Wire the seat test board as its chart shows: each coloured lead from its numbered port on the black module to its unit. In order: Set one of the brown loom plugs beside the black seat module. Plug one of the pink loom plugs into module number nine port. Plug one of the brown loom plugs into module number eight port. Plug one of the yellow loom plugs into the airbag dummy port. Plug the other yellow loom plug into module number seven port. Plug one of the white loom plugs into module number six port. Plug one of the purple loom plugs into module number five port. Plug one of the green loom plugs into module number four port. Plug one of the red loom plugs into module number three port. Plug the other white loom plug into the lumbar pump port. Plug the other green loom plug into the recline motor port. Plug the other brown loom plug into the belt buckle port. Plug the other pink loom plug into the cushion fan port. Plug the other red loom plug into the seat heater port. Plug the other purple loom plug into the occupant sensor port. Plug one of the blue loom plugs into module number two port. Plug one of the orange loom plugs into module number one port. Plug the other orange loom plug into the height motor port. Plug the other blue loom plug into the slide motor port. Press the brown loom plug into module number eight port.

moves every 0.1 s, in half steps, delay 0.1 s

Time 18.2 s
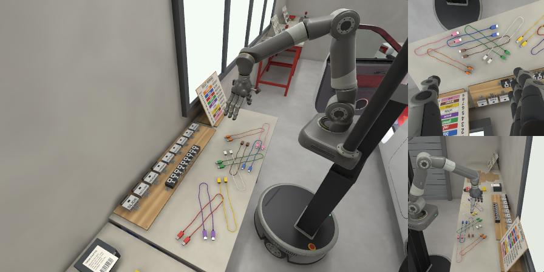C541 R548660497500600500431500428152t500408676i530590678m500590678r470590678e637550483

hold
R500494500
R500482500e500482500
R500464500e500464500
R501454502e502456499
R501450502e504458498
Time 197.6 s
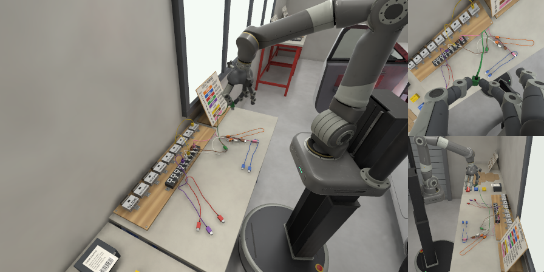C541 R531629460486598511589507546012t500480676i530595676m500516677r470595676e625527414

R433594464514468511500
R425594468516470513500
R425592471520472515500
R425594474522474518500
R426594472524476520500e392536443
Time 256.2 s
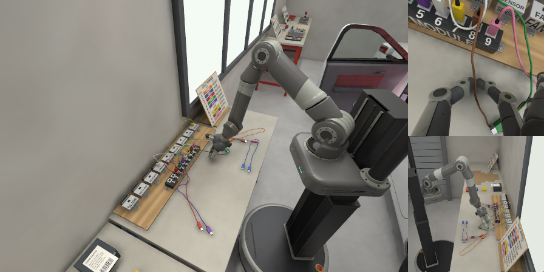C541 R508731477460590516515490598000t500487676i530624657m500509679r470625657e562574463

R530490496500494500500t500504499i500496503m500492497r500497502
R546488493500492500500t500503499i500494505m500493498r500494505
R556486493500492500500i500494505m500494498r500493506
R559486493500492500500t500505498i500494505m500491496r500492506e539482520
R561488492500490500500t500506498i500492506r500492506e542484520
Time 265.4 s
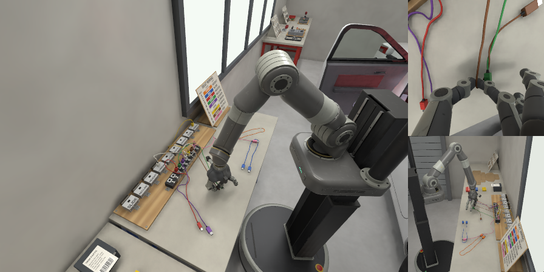C541 R514723408497600505586500551000t500489676i530601673m500507678r470601673e550562390

hold
hold
hold
hold
R499500498496500498500
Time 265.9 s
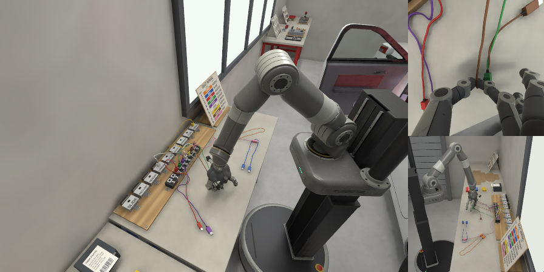C541 R514723408496600504586501550000t500489676i530601673m500507678r470600674e550562391

R493498498492502496500
R492496496492504496500
R491496495492504496500m500492497r500501500
R491496495491502495500m500491496
R491498495489502496500i500501499m500492496r500501500
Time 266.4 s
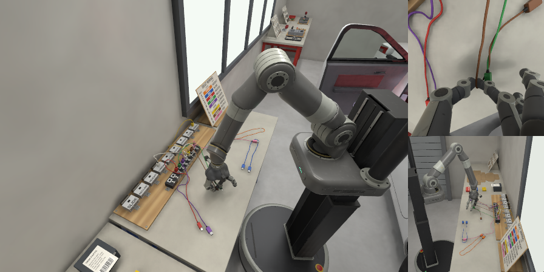C541 R512722407499600499588501548000t500489676i530601673m500507679r470600673e549562395

R489498496490504498500t500503499i500503498m500494498r500503499
R492496496491504495500i500505497r500505497
R491496495489504496500i500505497
R491498495490504498500i500505497r500505497
R490498498490504498500i500505498
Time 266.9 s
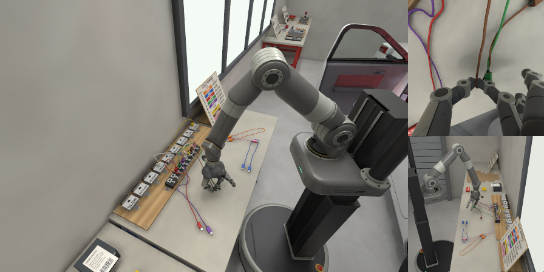C541 R509722405503599489589502545000t500489676i530604671m500507679r470605671e547563401

R491496495489504496500i500504498r500504498
R491496495491504495500
R489498496492504496500r500501499
R491498495490504498500i500501499
R491496495489502496500
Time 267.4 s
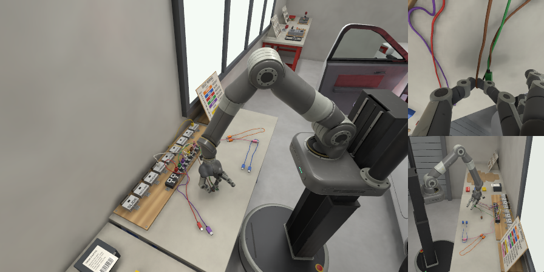C541 R506721404506598481591502541000t500489676i530609669m500507679r470610669e545565406

R490496498489502496500t500504499i500499500m500493497
R491498495491504495500t500505498i500498502m500492496r500498501
R491498495492504496500t500504498i500497502m500494497r500497502
R490498498490504498500i500499501m500493497r500499501
R489498496489504496500m500492497r500499501
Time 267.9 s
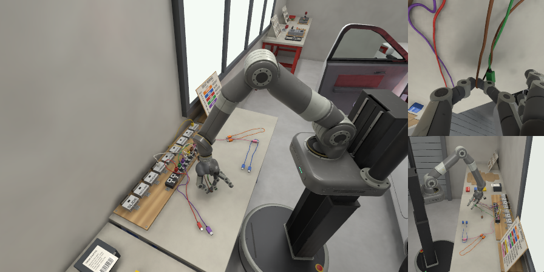C541 R504720403509596472592502539000t500489676i530609669m500507679r470609669e544567410

R490498498489504496500m500493497
R489498496490504498500i500499500m500492497
R491498495492504496500t500505498i500498501m500491496r500498501
R490498498492504496500t500506498i500496502m500490496r500496502
R490498498489504496500i500496503r500496502
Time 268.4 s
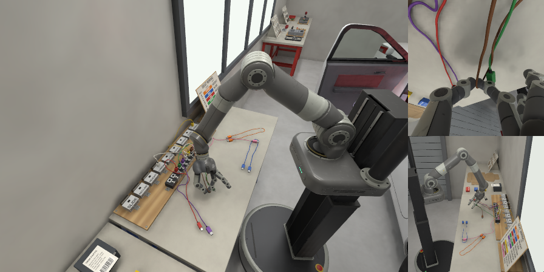C541 R501719402511592463594502535000t500489676i530606670m500507679r470607670e542571415

R489498496489504496500i500495503r500496502
R490498498490504498500r500496502e495514525
R490498498490504498500i500497501
R492498496491504495500
R489498496491504495500
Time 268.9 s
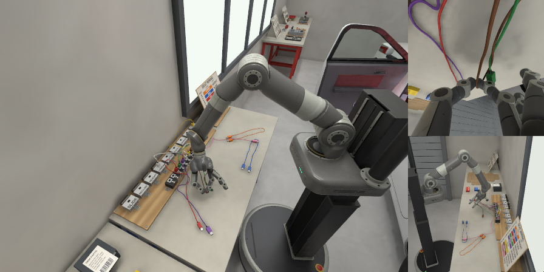C541 R498719402513588454595502531000t500489676i530601673m500507679r470601673e540574421

R489498496490504498500
R490498498490504498500
R492500496489504496500
R489498496489504496500
R490498498492504496500
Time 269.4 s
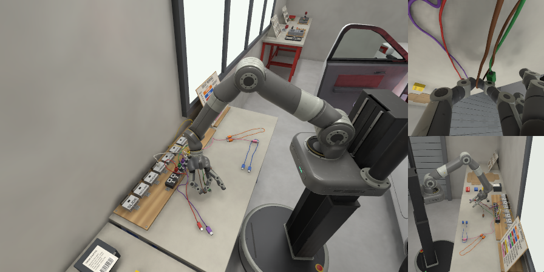C541 R495718401514583447596501528000t500489676i530600673m500507679r470601673e538579425

R490498498492504496500
R492500496492502496500
R496500498
hold
hold
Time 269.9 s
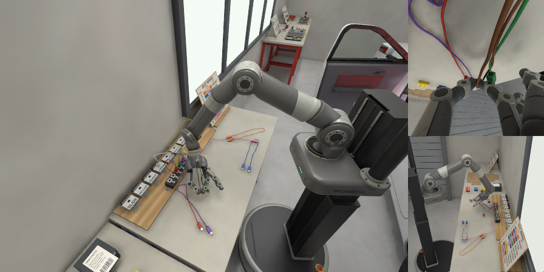C541 R493718400516578440597499525000t500489676i530600673m500507679r470601673e537583428

hold
hold
hold
hold
hold
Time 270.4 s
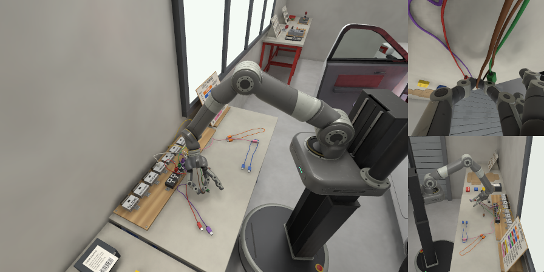C541 R493717400516578440597500525000t500489676i530600673m500507679r470601673e537583428

hold
hold
hold
hold
hold
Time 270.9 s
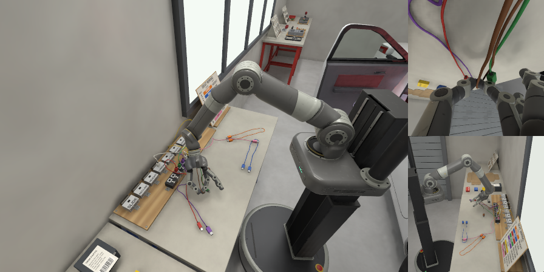C541 R493717400516578440597500525000t500489676i530600673m500507679r470601673e537583428

hold
hold
hold
hold
hold
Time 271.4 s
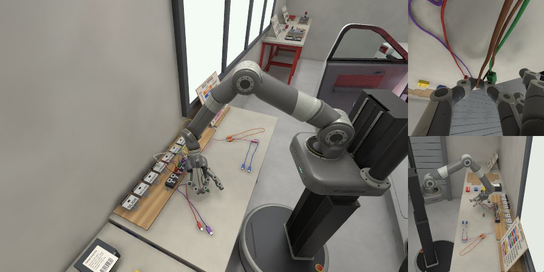C541 R493717400516578440597500525000t500489676i530600673m500507679r470601673e537583428

hold
hold
hold
hold
hold
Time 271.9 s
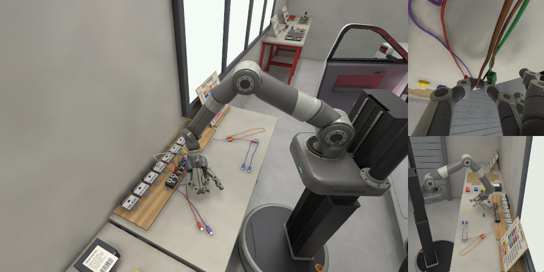C541 R493717400516578440597500525000t500489676i530600673m500507679r470601673e537583428

hold
hold
hold
hold
hold
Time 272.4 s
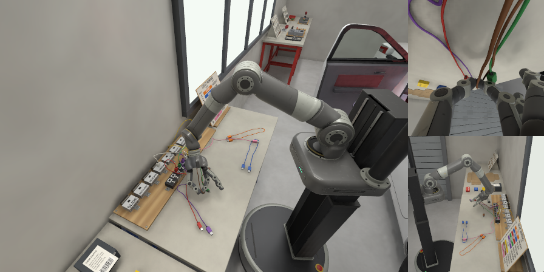C541 R493717400516578440597500525000t500489676i530600673m500507679r470601673e537583428

hold
hold
hold
hold
hold
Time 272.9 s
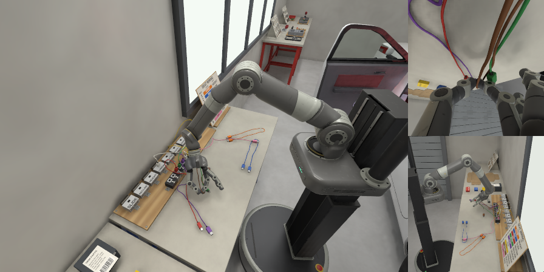C541 R493717400516578440597500525000t500489676i530600673m500507679r470601673e537583428

hold
hold
hold
hold
hold
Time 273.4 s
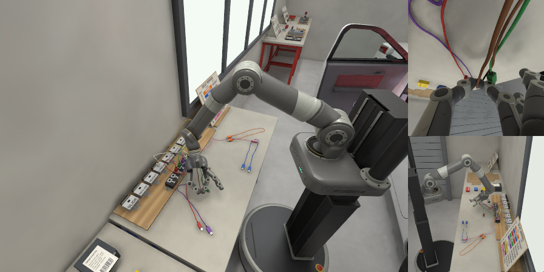C541 R493717400516578440597500525000t500489676i530600673m500507679r470601673e537583428

hold
hold
hold
hold
hold
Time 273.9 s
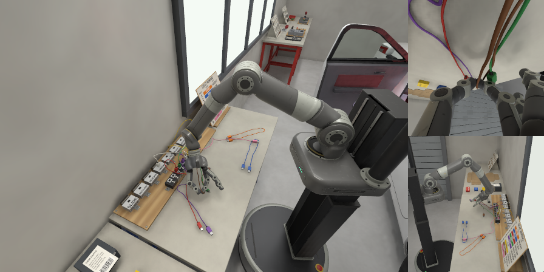C541 R493717400516578440597500525000t500489676i530600673m500507679r470601673e537583428

hold
hold
hold
hold
hold
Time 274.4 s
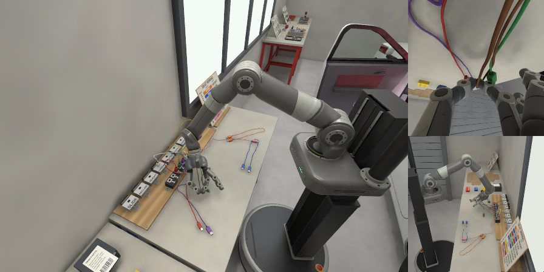C541 R493717400516578440597500525000t500489676i530600673m500507679r470601673e537583428

hold
hold
hold
hold
hold
